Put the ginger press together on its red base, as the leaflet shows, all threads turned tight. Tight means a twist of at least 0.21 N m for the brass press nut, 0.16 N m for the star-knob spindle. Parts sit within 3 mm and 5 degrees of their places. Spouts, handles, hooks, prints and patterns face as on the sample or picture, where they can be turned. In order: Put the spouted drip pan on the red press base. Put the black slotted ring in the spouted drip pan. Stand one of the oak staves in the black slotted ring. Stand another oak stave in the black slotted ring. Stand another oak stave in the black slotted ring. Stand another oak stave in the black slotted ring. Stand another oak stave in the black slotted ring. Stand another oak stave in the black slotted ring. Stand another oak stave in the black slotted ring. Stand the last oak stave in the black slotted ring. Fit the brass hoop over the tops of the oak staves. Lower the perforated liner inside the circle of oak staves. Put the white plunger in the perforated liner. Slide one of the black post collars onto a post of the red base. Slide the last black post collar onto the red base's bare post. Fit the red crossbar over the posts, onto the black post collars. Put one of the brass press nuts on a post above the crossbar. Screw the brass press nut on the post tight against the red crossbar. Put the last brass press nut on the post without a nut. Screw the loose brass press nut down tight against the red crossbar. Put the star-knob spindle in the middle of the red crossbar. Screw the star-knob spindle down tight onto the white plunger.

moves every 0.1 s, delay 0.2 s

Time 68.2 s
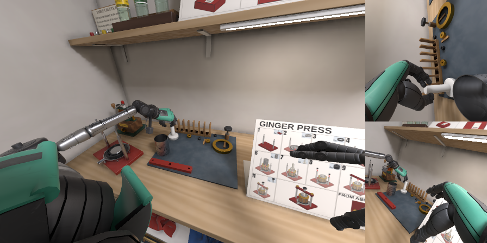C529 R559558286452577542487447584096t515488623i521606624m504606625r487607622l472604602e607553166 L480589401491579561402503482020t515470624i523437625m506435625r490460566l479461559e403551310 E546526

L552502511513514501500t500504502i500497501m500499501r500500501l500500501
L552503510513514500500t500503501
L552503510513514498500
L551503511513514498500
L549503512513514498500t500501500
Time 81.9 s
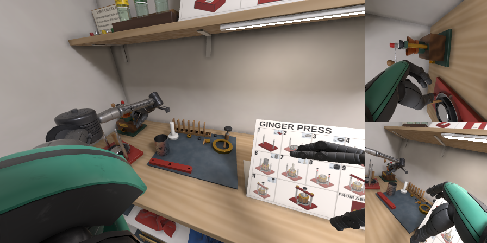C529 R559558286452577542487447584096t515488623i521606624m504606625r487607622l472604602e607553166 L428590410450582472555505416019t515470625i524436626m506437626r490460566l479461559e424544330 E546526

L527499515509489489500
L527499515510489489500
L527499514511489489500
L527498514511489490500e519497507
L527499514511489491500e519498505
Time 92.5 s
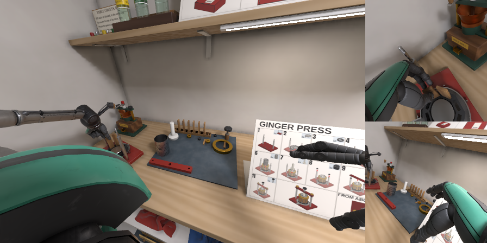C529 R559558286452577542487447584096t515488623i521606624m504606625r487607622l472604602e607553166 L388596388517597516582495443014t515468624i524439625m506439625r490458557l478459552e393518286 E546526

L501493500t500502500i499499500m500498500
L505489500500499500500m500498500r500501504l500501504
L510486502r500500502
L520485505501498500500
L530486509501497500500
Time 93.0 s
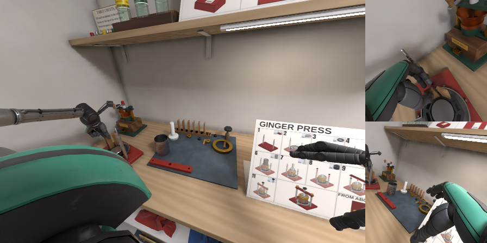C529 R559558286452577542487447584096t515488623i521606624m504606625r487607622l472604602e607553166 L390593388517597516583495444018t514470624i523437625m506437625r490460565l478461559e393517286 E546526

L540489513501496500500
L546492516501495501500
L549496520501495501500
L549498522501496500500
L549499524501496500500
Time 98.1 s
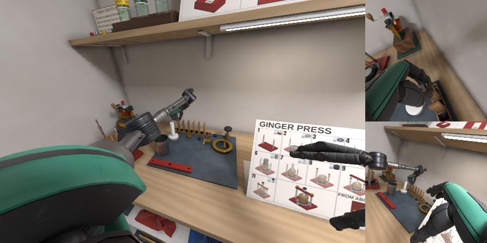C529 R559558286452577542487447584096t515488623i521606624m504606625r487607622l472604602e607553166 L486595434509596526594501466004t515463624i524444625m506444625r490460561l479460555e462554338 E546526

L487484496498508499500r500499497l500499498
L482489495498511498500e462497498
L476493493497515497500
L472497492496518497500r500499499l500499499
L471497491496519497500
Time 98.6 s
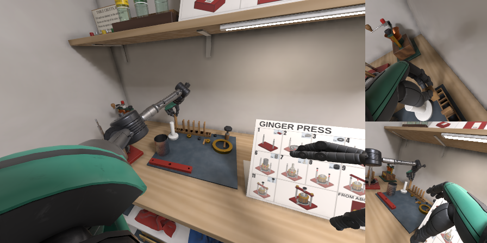C529 R559558285452577542487447584096t515488623i521606624m504606625r487607622l472604602e607552166 L479588431515597521587497451004t515463624i524444625m506444625r490459557l478459552e446551337 E546526

L472497490496519497500
L472497490497519498500r499499499
L473497489496519498500
L473498489496519498500
L473498489496519498500
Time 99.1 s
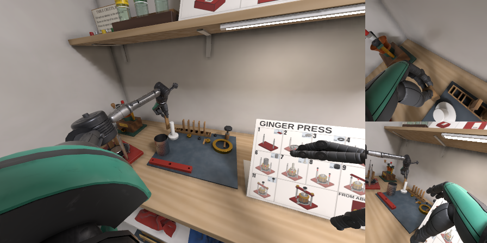C529 R559558286452577542487447584096t515488623i521606624m504606625r487607622l472604602e607552166 L465587425523597507565490425004t515463624i524444625m506444625r490458556l478458551e424546330 E546526

L473499488496519499500
L474499488496519499500
L474499488496519499500
L474498488495519500500
L474499487495519500500
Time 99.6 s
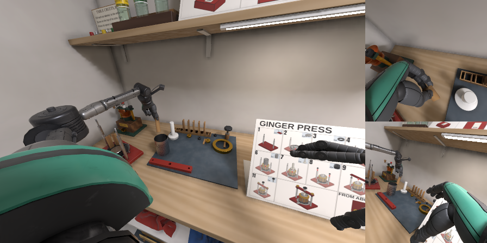C529 R559558286452577542487447584096t515488623i521606624m504606625r487607622l472604602e607552166 L451587418525596491535483408004t515463624i524444625m506444625r489457556l478458551e412537321 E546526

L475499487496519500500
L475499488496520501500
L475499488496520501500t502487495i498507497
L475499487496519501500
L475499487496519502500
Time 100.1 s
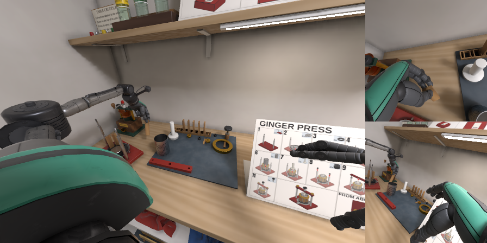C529 R559558286452577542487447584096t515488623i521606624m504606625r487607622l472604602e607552166 L437587411517595476502475403004t515463624i524444625m506444625r489457556l478458551e408532317 E546526

L475499487496520503500
L476500487497520503500
L476500487497519502500
L476500487497519503500
L477501488497518503500
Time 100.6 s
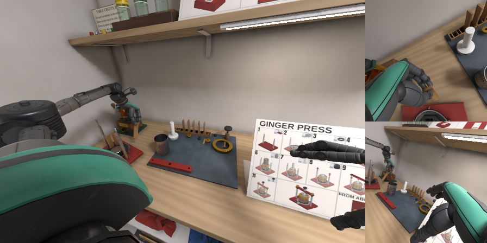C529 R559558286452577542487447584096t515488623i521606624m504606625r487607622l472604602e607552166 L423587404503594466470468410004t515463624i523445625m506444625r489457556l478458551e406531316 E546526

L479503489497517503500
L484505491498513502500
L489506493498509502500
L493506496499505502500
L497506498
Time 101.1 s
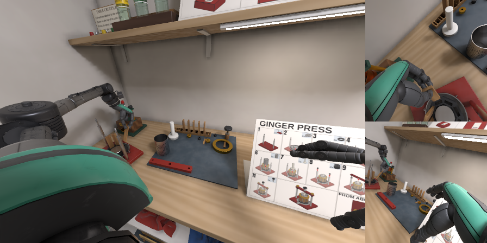C529 R559558286452577542487447584096t515488623i521606624m504606625r487607622l472604602e607552166 L413588398489592463450462422004t515463624i523445625m506444625r489457556l478458551e407532316 E546526

L499503500500501500500
hold
hold
hold
L496502496500500499500
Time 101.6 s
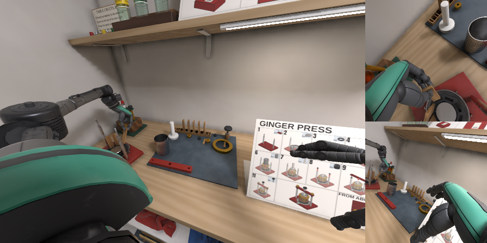C529 R559558286452577542487447584096t515488623i521606624m504606625r487607622l472604602e607552166 L412590398488592462448462424004t515463624i523445625m506444625r489457556l478458551e407532316 E546526

L493505493500500498500
L494505495
L498504499
L502503501
L504502501
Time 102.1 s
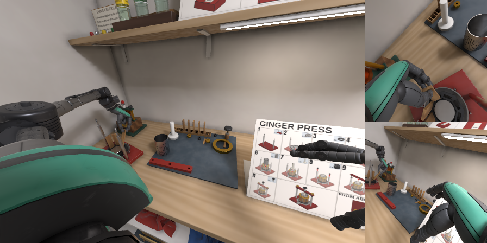C529 R559558286452577542487447584096t515488623i521606624m504606625r487607622l472604602e607552166 L410592396489592462447463424004t515463624i523445625m506444625r489457556l478458551e406532315 E546526

L504501501
L502500500501499499500
L497498497504499495500
L491496494508499490500
L487496491510499487500
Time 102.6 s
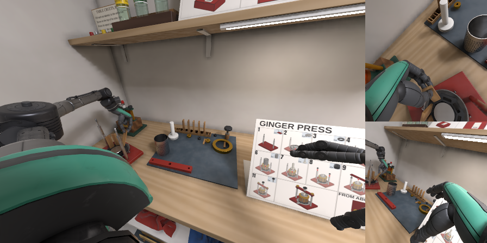C529 R559558285452577542487447584096t515488623i521606624m504606625r487607622l472604602e607552166 L411593396492593464447466423003t515463624i523444625m506444625r489457556l478458551e405531314 E546526

L485497490511498485500
L485498490511499485500
L486500491510499486500
L490502493507499490500
L494502496504500495500e494509492
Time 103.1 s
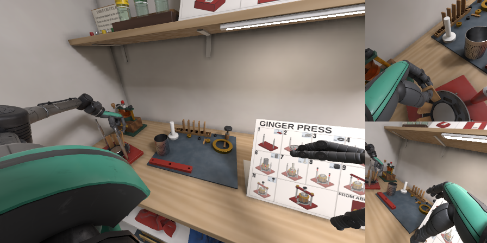C529 R559558286452577542487447584096t515488623i521606624m504606625r487607622l472604602e607552166 L405592392517597482443495418003t515463624i523444625m506444625r489457556l478458551e397530303 E546526

L498501498502500498500
hold
hold
L500499500
hold
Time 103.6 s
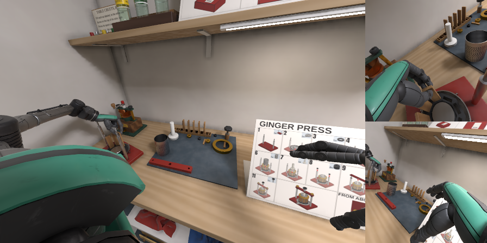C529 R559558286452577542487447584096t515488623i521606624m504606625r487607622l472604602e607553166 L403593391522597486444501417003t515463624i523444625m506444625r489457556l478458551e395532300 E546526

L499501499
L499503498
L499506498501499500500e497506496
L499507499e497509496
L499507499501499500500
L500505500t501490497i499506498m500505498
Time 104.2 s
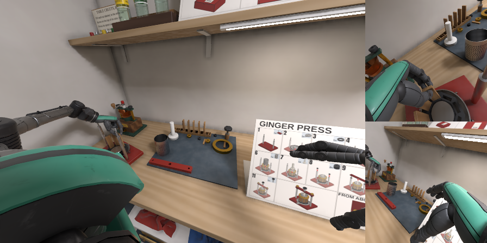C529 R559558286452577542487447584096t515488623i521606624m504606625r487607622l472604602e607553166 L403595391522597487444502417003t515463624i523444625m506444625r489457556l478458551e394534299 E546526

Lt500497499i500502499m500502499
L500500500t500501500i500499500m500499500
Lt500501500i500498500
Lt500501500i500498500m500498500
Lt500502500i500497500m500497500
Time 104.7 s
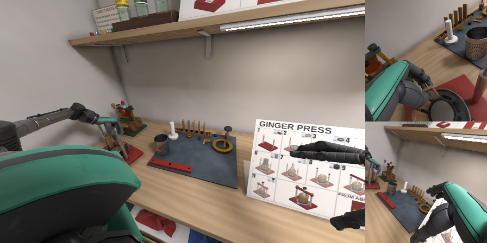C529 R559558286452577542487447584096t515488623i521606624m504606625r487607622l472604602e607553166 L403596391522597488445502417007t515465624i524443625m506443625r489457556l478458551e394535299 E546526

Lt500504500i500497500m500496500
Lt500503500i500497500m500496500r500501501l500501501
Li500498500r501503503l500501504
Li500498500r500502506l500501503
Lr500501504l501501505
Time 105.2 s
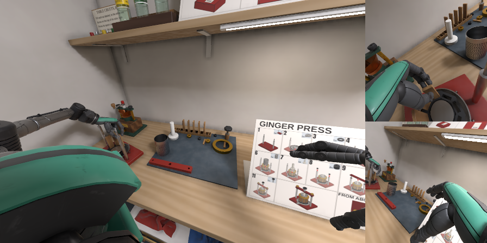C529 R559558286452577542487447584096t515488623i521606624m504606625r487607622l472604602e607553166 L403596391522597488445502417014t515468624i524439625m506438625r490459557l478459552e394535298 E546526

Lt500501500r500500503l501501504
Lr500500502l501501504
Lr500500502
Lr500500502
Lr500500502l500500501
Lr500500502e499506499
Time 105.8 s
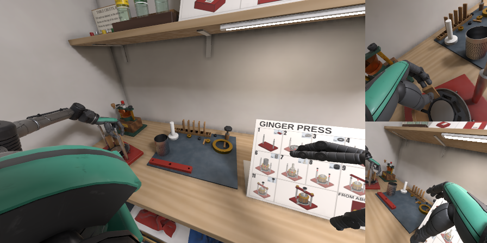C529 R559558286452577542487447584096t515488623i521606624m504606625r487607622l472604602e607553166 L403596391522597488445502417016t515469624i524438625m506438625r490460563l479461559e394535298 E546526

L500500499r500500502e498511497
Le498514496
Le498517498
Le499516498
Le500515498
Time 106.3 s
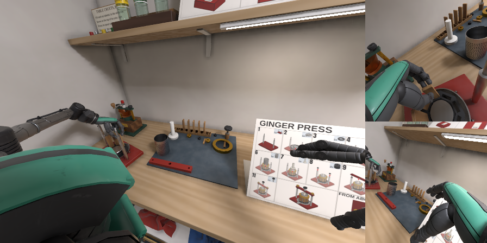C529 R559558285452577542487447584096t515488623i521606624m504606625r487607622l472604602e607552166 L403596390522597488445502417016t515469624i524438625m506438625r490460566l478461559e393540297 E546526

L499501499499500500500
L500500500
hold
hold
hold
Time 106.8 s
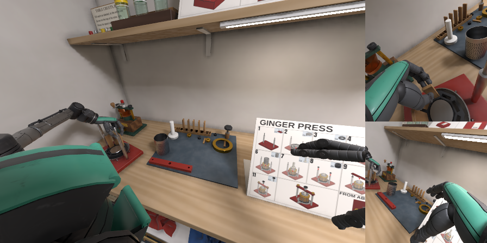C529 R559557285452577542487447584096t515488623i521606624m504606625r487607622l472604602e607552166 L402595390522597487445502417016t515469624i524438625m506438625r490460566l478461559e393543297 E546526

L500497500
L501493500
L503490501500498500500
L506488502500496500500t500501500i500499500m500499500
L512486504500493500500e497500492
L518487505500490500500e496499490
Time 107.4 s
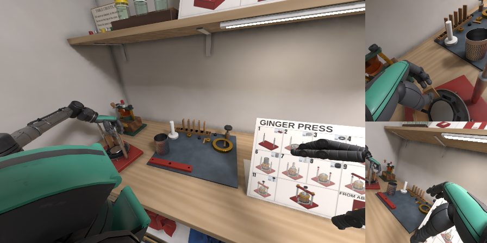C529 R559557285452577542487447584096t515488623i521606624m504606625r487607622l472604602e607552166 L403592390523597488447502415016t515469624i524438625m506438625r490460566l478461559e393542296 E546526

L523489508500486500500e496493490
L527492509499483500500e497490493
L530492510500482500500
L530493511500481500500
L531494511500481500500
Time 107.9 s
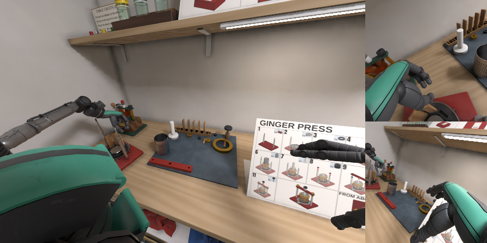C529 R559557285452577542487447584096t515488623i521606624m504606625r487607622l472604602e607552166 L415587395525597493468502405018t515470624i524437625m506437625r490460566l478461559e391539292 E546526

L531496512500481500500
L532497513500481500500
L533499514500481500500
L534500514500481500500e509496520
L534501515500481500500
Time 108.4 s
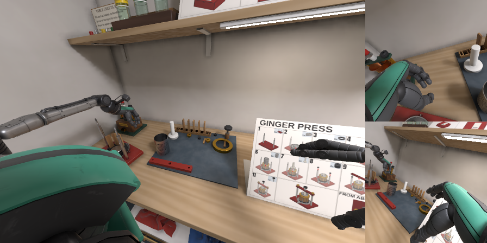C529 R559557285452577542487447584096t515488623i521606624m504606625r487607622l472604602e607552166 L431584401525597502501502400018t515470624i524437625m506437625r490460566l478461559e394531296 E546526

L534500516500481499500
L533503515500481500500
L533502515500481500500
L533502514500481500500
L532502514500481500500
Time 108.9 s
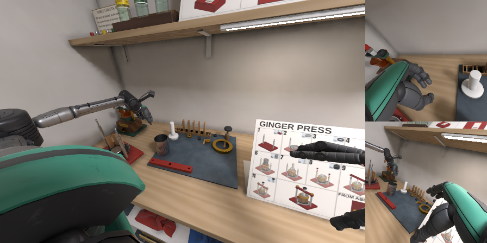C529 R559558286452577542487447584096t515488623i521606624m504606625r487607622l472604602e607553166 L450586409523597510534502406018t515470624i524437625m506437625r490460566l478461559e402534311 E546526

L532502514500481500500
L532502514500481500500
L533503513500481500500
L533504514499482500500
L533504514499482500500
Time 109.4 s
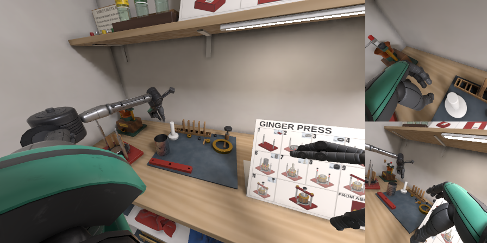C529 R559558286452577542487447584096t515488623i521606624m504606625r487607622l472604602e607552166 L467587417519597517564501423018t515470624i524437625m506437625r490460566l478461559e418542327 E546526

L533504513500482500500
L533504513500482500500e553507519
L532505513500482500500e556504515
L531506512500483500500e558502511
L525508509500486501500
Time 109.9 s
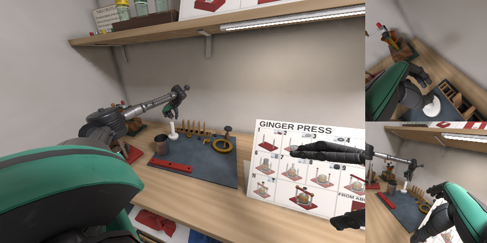C529 R559558286452577542487447584096t515488623i521606624m504606625r487607622l472604602e607552166 L484590425513597522586500448018t515470624i524437625m506437625r490460566l478461559e445547338 E546526

L519508507501490501500
L511507505501494500500
L505506502500497500500
L502503501
L501501500
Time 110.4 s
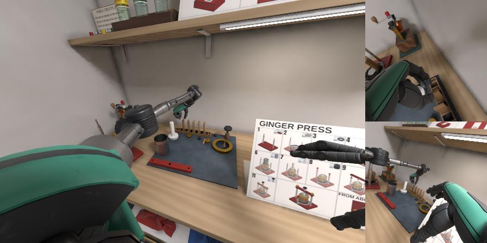C529 R559558285452577542487447584096t515488623i521606624m504606625r487607622l472604602e606552166 L494593429508597524594501466018t515470624i524437625m506437625r490460566l478461559e465547339 E546526

L500500500
hold
hold
L500503500501500500500
L500506501
L500510502501500499500
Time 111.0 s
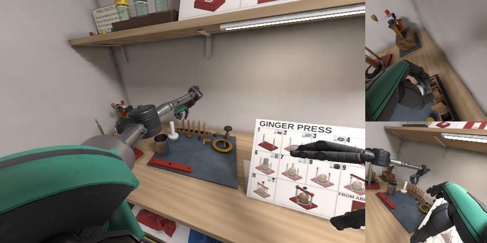C529 R559558286452577542487447584096t515488623i521606624m504606625r487607622l472604602e607552166 L494594430508597524594501466018t515470624i524437625m506437625r490460566l478461559e465548339 E546526

L501512501
L500511501
L500508500
hold
hold
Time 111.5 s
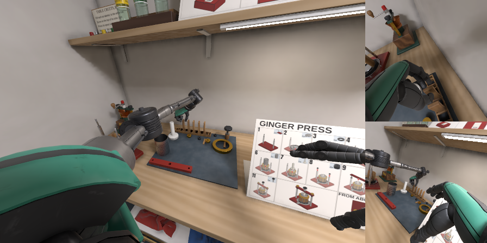C529 R559558286452577542487447584096t515488623i521606624m504606625r487607622l472604602e607552166 L494600430509596525594500466018t515470624i524437625m506437625r490460566l478461559e466550339 E546526

hold
Lt500496500i500504500m500505500
hold
Lt500496500i500504500m500505500
Lt500496500i500504500m500505500
Lt500496500i500504500m500505500
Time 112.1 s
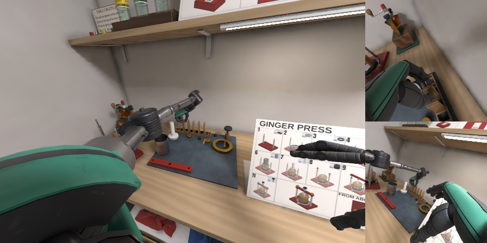C529 R559558286452577542487447584096t515488623i521606624m504606625r487607622l472604602e607552166 L494600430509596525594500466011t515467624i524440625m506441625r490460566l478461559e466550339 E546526

Lt500496500i500504500m500505500
Lt500501500i500505500m500500499
Li500503500
Lt501493498i499501499m500504498
Lt501486496i499502499m500507498r500500497l501500498
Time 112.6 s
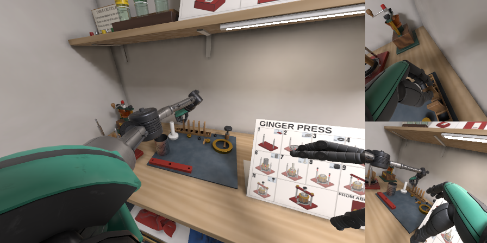C529 R559558286452577542487447584096t515488623i521606624m504606625r487607622l472604602e607552166 L494600430509596525594500466006t515466625i524445626m506444626r490460566l478461559e466550339 E546526

Lt502482494i498504498m500508497
Lt501484495i499506498r500500497l501500497
L500498500t501486495i499507497m499508496r500500497l501500497
L500495500r500500497
L500490500r500500497l500500498
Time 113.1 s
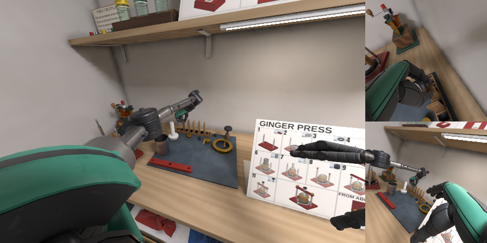C529 R559558286452577542487447584096t515488623i521606624m504606625r487607622l472604602e607552166 L494600430509596525594500466004t515463624i524445625m507445626r490460563l479461557e466550339 E546526

L500486500i498506498m499508496r500500497l500500498
L497481499501501500500
L492477498501503500500r500499498l500499498
L484475497501506501500
L475476495501510501500
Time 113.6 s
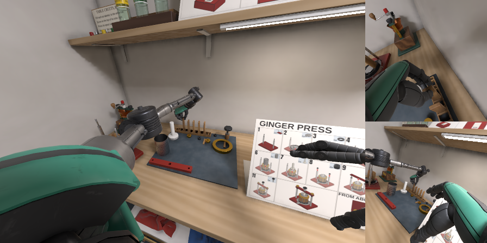C529 R559558286452577542487447584096t515488623i521606624m504606625r487607622l472604602e606552166 L494593430509596526594501465003t515463624i523444625m506445625r490460559l479461554e462547339 E546526

L465477492502513501500r500499499l500499499
L457478489503516502500
L454481485503518502500
L454483481503519501500t500486495r499499499l500499499
L456486478504519501500
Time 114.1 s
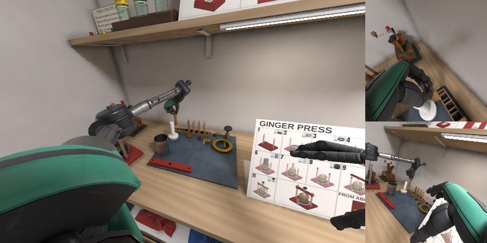C529 R559558286452577542487447584096t515488623i521606624m504606625r487607622l472604602e607552166 L477581426512595527584505446003t515463624i523444625m506446625r490459557l478459552e432544334 E546526

L458488475504519501500
L459489473504519501500r500498499
L459490472504519501500e453482448
L459491472503519501500e461485447
L459491472503519501500e467489445
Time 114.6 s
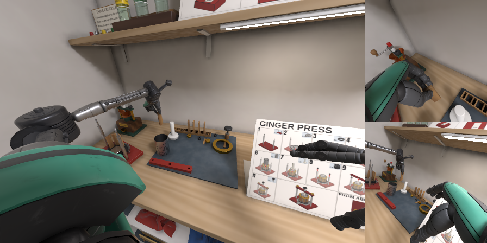C529 R559558286452577542487447584096t515488623i521606624m504606625r487607622l472604602e607552166 L455575413519594529560512421003t515463624i523444625m506445625r490457556l478458551e402534311 E546526

L459492472504519501500
L460493473504519500500
L461494473504520499500
L462495472504520499500
L463495472504519499500e492513459
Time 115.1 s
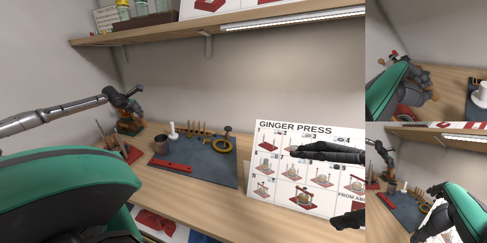C529 R559558286452577542487447584096t515488623i521606624m504606625r487607622l472604602e607553166 L434571398528592527529519406003t515463624i523444625m506445625r490457556l478458551e389529283 E546526

L463495473503519499500e494529466
L463497473503520499500
L464500473504521498500
L465504475504521498500
L465510477504520498500
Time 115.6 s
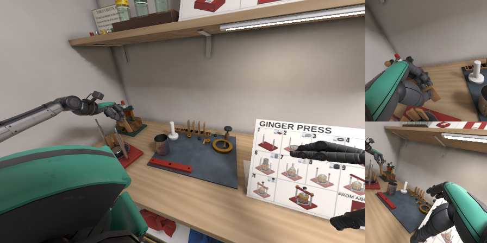C529 R559558286452577542487447584096t515488623i521606624m504606625r487607622l472604602e607552166 L415569384538590522496526403003t515463624i523444625m506445625r490457556l478458551e387544266 E546526

L465517479503520498500
L465523481503520498500
L466527484503519498500
L469530486503518498500t500487496m500509496
L473528488502516498500
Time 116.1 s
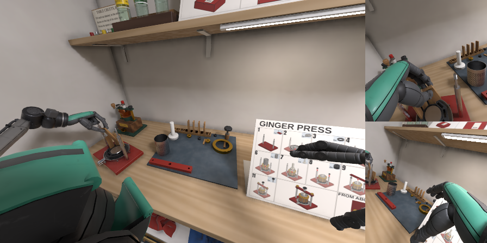C529 R559558286452577542487447584096t515488623i521606624m504606625r487607622l472604602e607552166 L396577372548587513465533412003t515463624i523444625m506445625r490457556l478458551e389558270 E546526

L480524491501512499500
L487518494501507500500
L493512496500504500500
L497507498
hold
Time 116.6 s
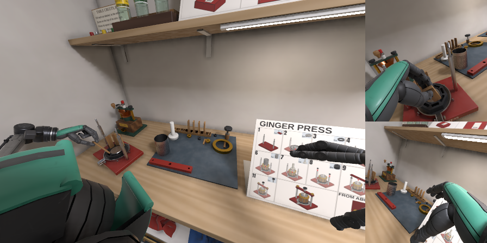C529 R559558286452577542487447584096t515488623i521606624m504606625r487607622l472604602e607552166 L385589367553585505448537423003t515464624i523445625m506446625r490457556l478458551e391560280 E546526

hold
hold
L500501504503501502500
L499502506506502503500
L499503505
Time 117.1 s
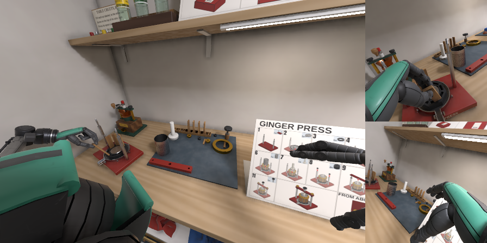C529 R559558286452577542487447584096t515488623i521606624m504606625r487607622l472604602e607552166 L385591367552585505446537424003t515464624i523445625m506446625r490457556l478458551e391560281 E546526

L499504502
L498503500
L497502498
L496501498
L497500500500500501500
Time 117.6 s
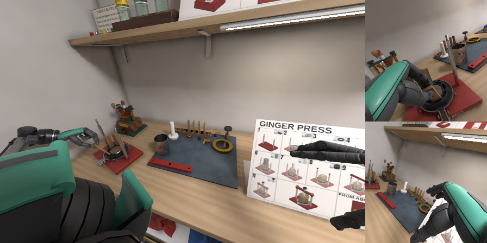C529 R559558286452577542487447584096t515488623i521606624m504606625r487607622l472604602e607552166 L384592368550586507445539426003t515464624i523445625m506446625r490457556l478458551e392561282 E546526

L503498503497500505500
L509497506493499510500
L513497509490498513500
L514497510489498515500
L514499510489499515500
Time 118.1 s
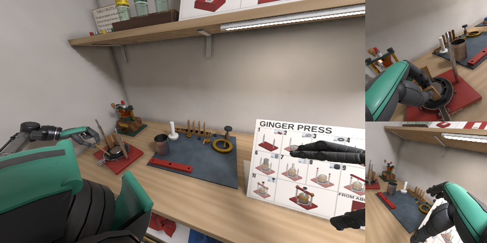C529 R559558286452577542487447584096t515488623i521606624m504606625r487607622l472604602e607552166 L386592370540592500442525423004t515464624i523445625m506446625r490457556l478458551e390557281 E546526

L514500509490499513500
L510501507493500509500
L506501504497500506500
L502501501499500503500
hold
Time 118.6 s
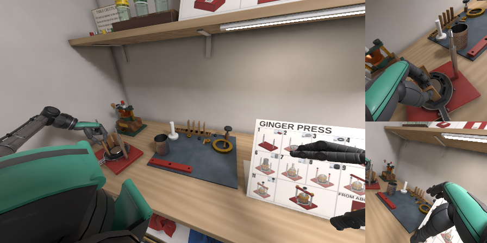C529 R559558286452577542487447584096t515488623i521606624m504606625r487607622l472604602e607552166 L391592374520597487440502420003t515464624i523445625m506446625r490457556l478458551e390550284 E546526

hold
Lt499486495i500505498m499509495
hold
L501501500
L501503500
L501505500
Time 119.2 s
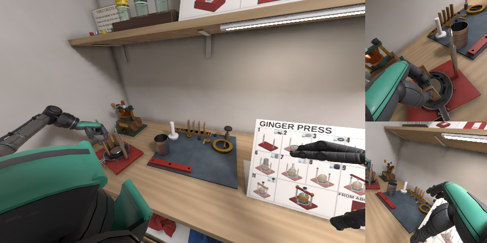C529 R559558286452577542487447584096t515488623i521606624m504606625r487607622l472604602e607552166 L391593374520597486440501420003t515464624i524445625m506446625r490457556l478458551e390550284 E546526

L500506501500499501500
L500506500
L500504500t500490497i499503499m499507497
L500502500t500497499i500501500m500502499
Lt500501500i500499500m500499500
